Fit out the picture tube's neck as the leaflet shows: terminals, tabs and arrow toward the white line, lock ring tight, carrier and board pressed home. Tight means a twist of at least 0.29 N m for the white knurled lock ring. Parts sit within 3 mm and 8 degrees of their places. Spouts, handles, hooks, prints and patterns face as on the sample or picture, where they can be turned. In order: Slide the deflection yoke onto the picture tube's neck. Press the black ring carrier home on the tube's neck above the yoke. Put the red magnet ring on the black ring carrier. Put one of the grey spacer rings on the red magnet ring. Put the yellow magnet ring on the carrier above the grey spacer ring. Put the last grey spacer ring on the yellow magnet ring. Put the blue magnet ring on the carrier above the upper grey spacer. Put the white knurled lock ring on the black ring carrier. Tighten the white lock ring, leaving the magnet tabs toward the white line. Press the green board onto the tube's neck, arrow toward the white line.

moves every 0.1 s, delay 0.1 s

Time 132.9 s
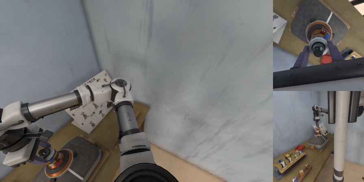C541 R411609286501600501541500409050e484567335 E513541

hold
hold
hold
R500500500500500500500
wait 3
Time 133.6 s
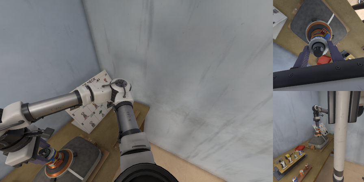C541 R411609286501600501545500411050e484567335 E513541

R499500500500500500510
R499500500500500500508
hold
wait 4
R501499500499500501500
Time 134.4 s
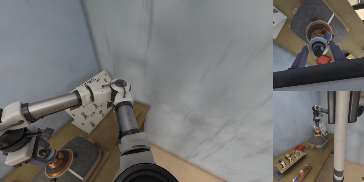C541 R410609286501600501545500411058e483567335 E513541

R500498500499500501481
R500499500499500501500
R500500500
hold
